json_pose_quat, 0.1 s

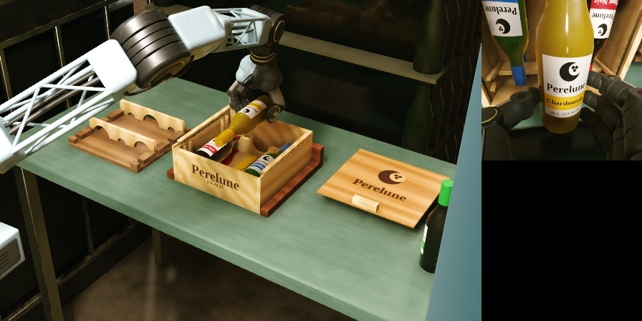R 925 -237 1059, 21 16 -96, 7 98 18, 56, tips 0 -41 176, 30 38 178, 0 39 178, -30 38 178. Base. Camera -517 -1005 1943, 73 42 -54, 49 -87 0
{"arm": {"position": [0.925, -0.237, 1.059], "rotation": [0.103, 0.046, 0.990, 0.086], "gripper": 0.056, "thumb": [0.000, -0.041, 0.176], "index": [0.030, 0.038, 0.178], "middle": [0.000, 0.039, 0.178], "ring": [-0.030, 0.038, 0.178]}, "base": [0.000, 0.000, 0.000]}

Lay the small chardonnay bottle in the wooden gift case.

{"arm": {"position": [0.924, -0.236, 1.043], "rotation": [0.093, 0.051, 0.990, 0.088], "gripper": 0.042, "thumb": [0.000, -0.019, 0.171], "index": [0.030, 0.026, 0.175], "middle": [0.000, 0.026, 0.176], "ring": [-0.030, 0.027, 0.176]}}
